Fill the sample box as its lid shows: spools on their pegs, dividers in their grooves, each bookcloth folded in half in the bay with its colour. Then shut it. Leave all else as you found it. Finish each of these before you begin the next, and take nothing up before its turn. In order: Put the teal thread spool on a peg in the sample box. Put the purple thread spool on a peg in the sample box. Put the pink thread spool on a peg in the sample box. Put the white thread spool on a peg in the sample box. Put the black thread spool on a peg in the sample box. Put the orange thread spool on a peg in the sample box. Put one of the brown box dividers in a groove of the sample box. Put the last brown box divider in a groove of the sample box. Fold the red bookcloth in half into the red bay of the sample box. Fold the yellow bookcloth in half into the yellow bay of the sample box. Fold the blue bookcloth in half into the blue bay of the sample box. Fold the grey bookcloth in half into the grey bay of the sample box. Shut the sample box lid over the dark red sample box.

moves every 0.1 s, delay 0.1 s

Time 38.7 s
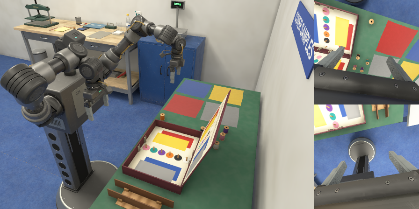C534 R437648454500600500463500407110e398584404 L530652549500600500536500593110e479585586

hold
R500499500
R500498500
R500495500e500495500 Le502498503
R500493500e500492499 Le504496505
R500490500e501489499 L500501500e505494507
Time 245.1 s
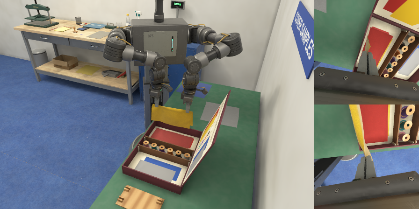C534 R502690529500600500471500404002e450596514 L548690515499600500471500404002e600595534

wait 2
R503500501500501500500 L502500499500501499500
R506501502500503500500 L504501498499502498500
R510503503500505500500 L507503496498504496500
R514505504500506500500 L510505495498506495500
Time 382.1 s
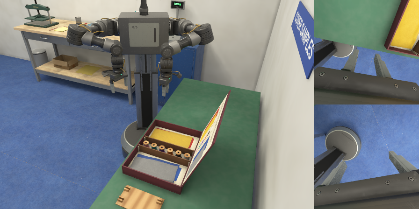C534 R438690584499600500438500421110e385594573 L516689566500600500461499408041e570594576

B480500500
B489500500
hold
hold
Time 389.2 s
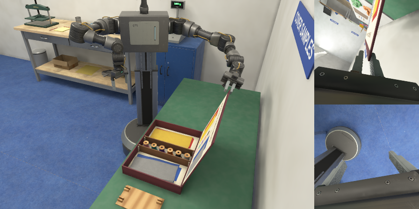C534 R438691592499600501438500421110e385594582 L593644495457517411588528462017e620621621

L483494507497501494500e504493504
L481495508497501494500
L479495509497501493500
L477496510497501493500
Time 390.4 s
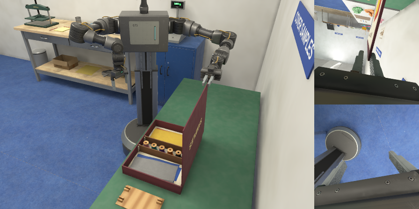C534 R438691592499600501438500421110e385594582 L565640507458518411590493456017e623618625

L465505515496502489500
L465508515495502488500
L465510515495502488500
L465512515495502488500
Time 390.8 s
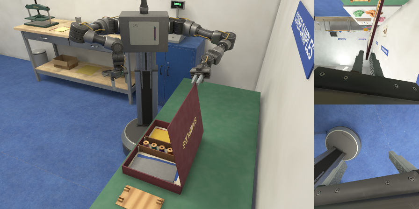C534 R438691592499600501438500421110e385594582 L551643513459519411586476455017e621619622

L466514515496501488500e490506488
L466517515496501487500e488507486
L466517514495502487500e486509485
L467520514495502487500
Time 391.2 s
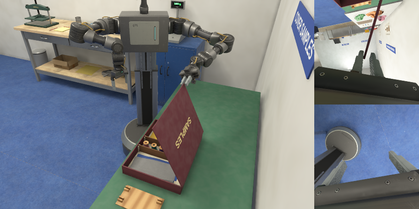C534 R438691592499600501438500421110e385594582 L537648519460520410580459455017e617622618

L468521514495502487500
L469524513496502487500
L470524513496501488500
L472525512496501488500
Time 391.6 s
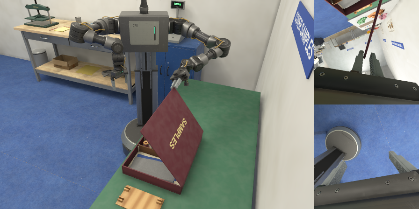C534 R438691592499600501438500421110e385594582 L524657524462522410569442456017e611628612

L473527512496501488500
L476527510496501488500e478521489
L477528510496501488500
L479528509496501488500
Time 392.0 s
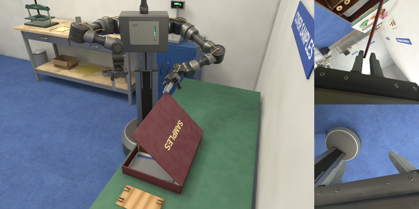C534 R438691592499600501438500421110e385594582 L514667529464523410558429459018e602638607

L480529509496501488500
L482528508497501489500
L483528508497501489500
L485527507497501489500e477518496
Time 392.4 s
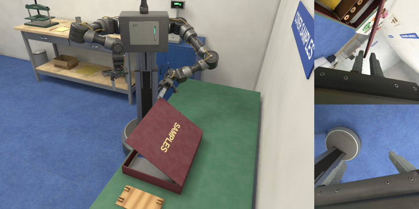C534 R438691592499600501438500421110e385594582 L505679532467525409545419462018e593647605

L486527506497501490500e478517497
L488525505497500491500e479516498
L490525505497500491500e480516499
L491523504497500492500
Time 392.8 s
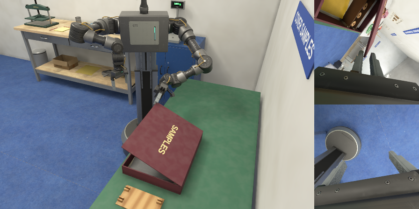C534 R438691592499600501438500421110e385594582 L500690535469526408532412465018e584654604

L492522504498501492500
L494519503498501493500
L495518503498500494500
L496517503499500495500
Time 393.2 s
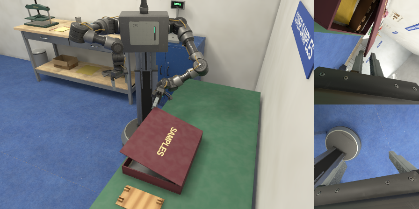C534 R438691592499600501438500421110e385594582 L497699536471526408522408467018e578660604

L496514502499500495500
L497511501499500496500
L498509501499500497500
L499506501499500498500
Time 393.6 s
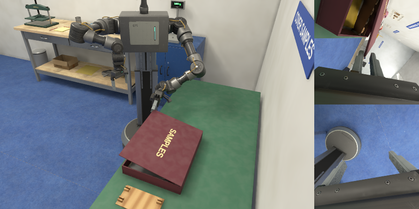C534 R438691592499600501438500421110e385594582 L495705537473526407515406469018e574663605

L499503501
L500501500500500499500
L500500500
hold
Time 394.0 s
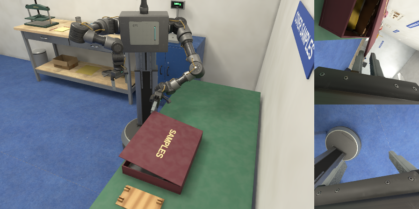C534 R438691592499600501438500421110e385594582 L495707537474526407513406470018e572665605

hold
L500501501
L499503502500500499500
L498506502499500498500
L498508502499500497500e493502499
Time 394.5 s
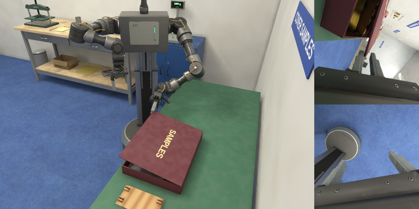C534 R438691592499600501438500421110e385594582 L495708537474526407512406470018e572665606

L498510502499500496500
L498511501499500496500
L498512501499501496500
L498512501499500496500
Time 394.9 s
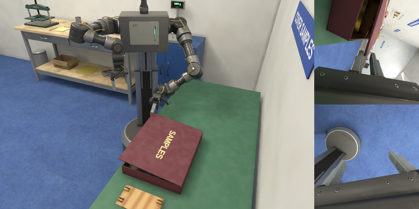C534 R438691592499600501438500421110e385594582 L494712538475526407508405471018e569666606

L499511501499500496500
L499510501499500497500
L499509501499500497500
L499509501499500497500
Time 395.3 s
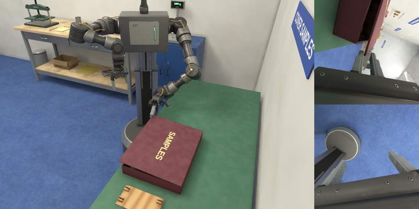C534 R438691592499600501438500421110e385594582 L493716538476526407503404472018e567669607

L500508500499500497500
L500506500499500498500
L500505500499500498500
L500505500500500498500
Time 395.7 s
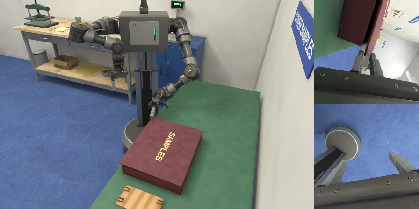C534 R438691592499600501438500421110e385594582 L493720538477526406499404474018e565671608

L500505500500500498500
L500504500
L500504501499500499500
L500503501499500499500
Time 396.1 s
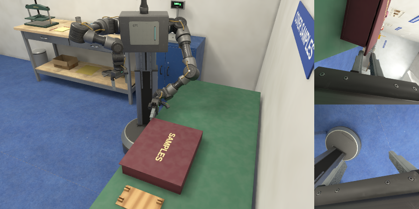C534 R438691592499600501438500421110e385594582 L493722538477526406497404474018e563672608

L500503501500500498500
L500503500
L500503500500500499500
L500503500
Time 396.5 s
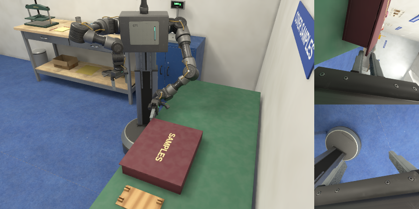C534 R438691592499600501438500421110e385594582 L493723538478526406495403474017e563672609

L500503500500500499500
L499502500
hold
hold
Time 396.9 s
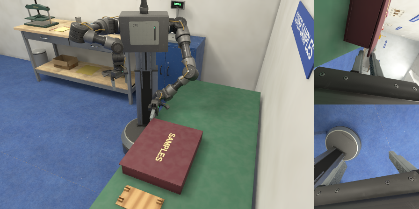C534 R438691592499600501438500421110e385594582 L493724538478526406495403474017e562673609

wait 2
L500501501
L500500501500500500504
L500500502
L501500503500500500508e500498498
L501499505
L501497507500500500504
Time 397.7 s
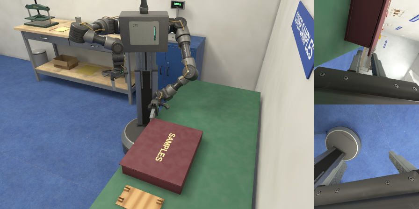C534 R438691592499600501438500421110e385594582 L493724539478526406494403474026e562673609

L500496511
L501496514500500500503
L501496517
L501494518500500500507
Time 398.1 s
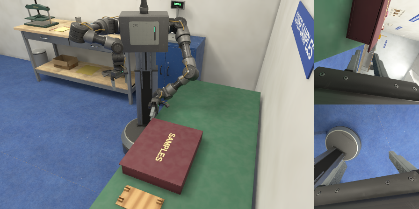C534 R438691592499600501438500421110e385594582 L493723543478526406494404474033e563673610

L500492518e504507509
L499487518499500500512e506510512
L498481518e506511514
L498477517500500500514e506511514
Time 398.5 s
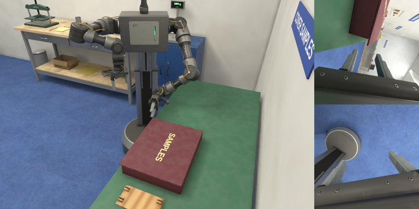C534 R438691592499600501438500421110e385594582 L493719550478526406494404474052e565675613

L497474517e506512517
L497474517500500500515e504516521
L497473517e501517524
L496473517499500500515e498519526
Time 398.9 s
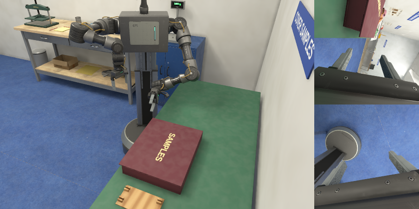C534 R438691592499600501438500421110e385594582 L492710557478527406494404474079e567680619

L496473517e495520528
L496474516499500500513e492519528
L497475515e490517527
L498480513499500500504e490514522
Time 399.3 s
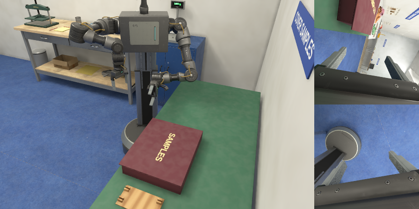C534 R438691592499600501438500421110e385594582 L491699564478527406494404474106e566688630

L498486509e491511517
L499492505e494507511
Le497503506
hold
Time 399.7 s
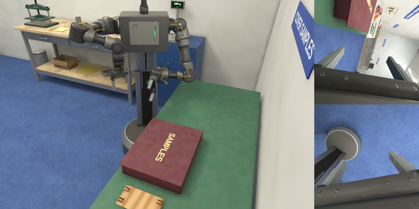C534 R438691592499600501438500421110e385594582 L490693567478526406494403475110e563692637

hold
hold
hold
hold
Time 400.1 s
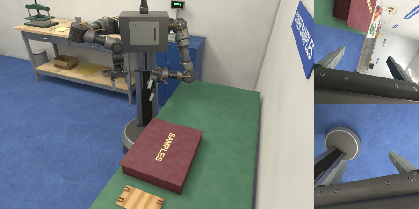C534 R438691592499600501438500421110e385594582 L490693567478526406494403475110e562692637

hold
hold
hold
hold
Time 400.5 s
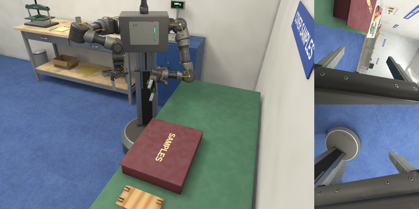C534 R438691592499600501438500421110e385594582 L490693567478526406494403475110e562692637

done
